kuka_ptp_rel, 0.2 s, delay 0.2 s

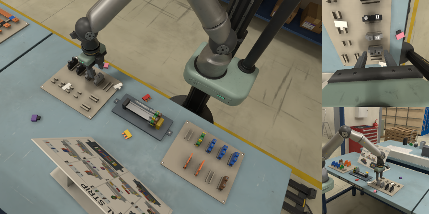R joints 66 36 24 98 -18 50 -124, 394 -402 77, 0 0 -100, -100 0 0, 50. Torso joints 476. Base. Camera 816 75 840, -48 -17 -86, -51 85 12

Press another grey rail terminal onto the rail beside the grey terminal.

PTP_REL {A1 -0.31, A2 1.10, A3 -0.50, A4 0.49, A5 -0.58, A6 -1.58, A7 0.41}
